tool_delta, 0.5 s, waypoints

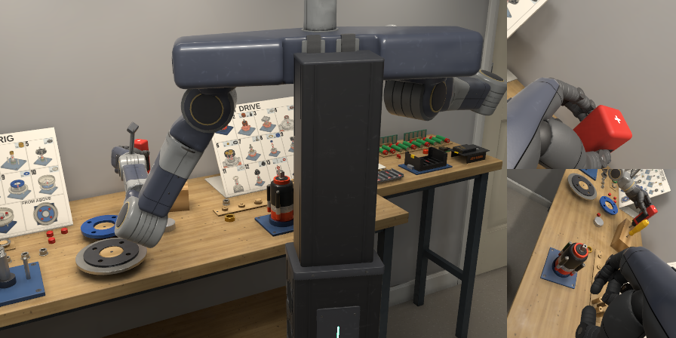R 268 437 1533, 1 100 -1, -98 1 -18, 7, tips 18 31 106, 18 63 108, 6 44 74, -10 40 66, -21 39 59. L -361 552 1612, 35 25 91, 93 0 -36, 36, tips 16 -21 124, 23 -72 125, 7 -72 125, -11 -43 56, -22 -42 51. Base. Camera 743, -1 36 93, 100 2 0

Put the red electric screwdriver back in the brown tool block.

R500500500500500500499t500499501i500500500m500499499l500500500 L500500500500500500522t500514499i500487500m501487500r500502504l501502503 B500500500
